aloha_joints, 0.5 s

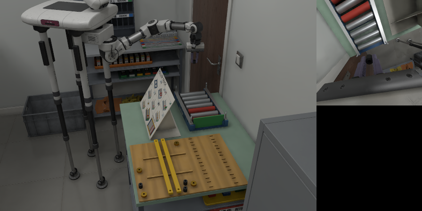R joints -49 111 86 73 -110 -100 44, 814 104 313, -1 0 -100, -94 -34 1, 19. Torso joints 674. Base. Camera 1233 -1735 1169, -29 79 -54, 94 34 -2
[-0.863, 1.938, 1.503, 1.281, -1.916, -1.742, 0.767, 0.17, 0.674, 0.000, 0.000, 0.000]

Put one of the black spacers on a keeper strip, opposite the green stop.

[-0.771, 1.823, 1.617, 0.950, -1.806, -1.685, 0.883, 0.09, 0.674, 0.000, 0.000, 0.000]
